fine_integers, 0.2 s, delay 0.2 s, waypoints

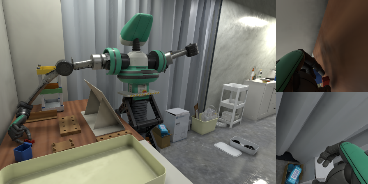R 303 -524 296, 1 0 -100, 91 -41 1, 36, tips 15 21 124, 24 73 126, 6 73 126, -10 40 66, -21 39 60. L -112 739 14, -67 -48 -57, 57 -82 1, 13, tips 15 -27 124, 15 -66 125, 6 -44 74, -10 -40 66, -21 -39 59. Base. Camera -1011 601 479, 83 -50 -25, -51 -86 4
30319,-52411,29606,26296,17017,93,3613,1512,2145,12428,2365,7260,12578,592,7255,12570,-954,4043,6553,-2133,3905,5972,-11185,73890,1404,24355,7591,-12734,1265,1452,-2727,12449,1507,-6616,12546,587,-4367,7416,-1008,-4032,6602,-2104,-3894,5946,0,0,0

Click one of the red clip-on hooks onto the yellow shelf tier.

30321,-52364,29672,26315,17034,104,3593,1502,2166,12428,2415,7301,12574,590,7251,12568,-961,4030,6547,-2116,3906,5983,-11176,73903,1402,24365,7584,-12728,125,1511,-3570,12452,1573,-5718,12559,666,-4361,7310,-1012,-4033,6589,-2109,-3902,5891,40,48,-1
